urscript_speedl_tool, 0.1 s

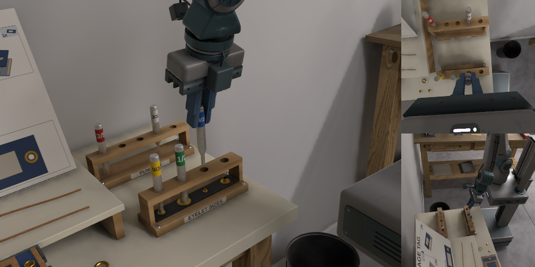R -21 285 630, -16 96 22, 80 0 60, 14. Camera 448, -3 45 89, 100 6 0

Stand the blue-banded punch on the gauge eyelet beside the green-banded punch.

speedl(in_tool([-0.016, 0.004, 0.062, 0.00, 0.00, 0.00]), a=5)
rq_move(255)
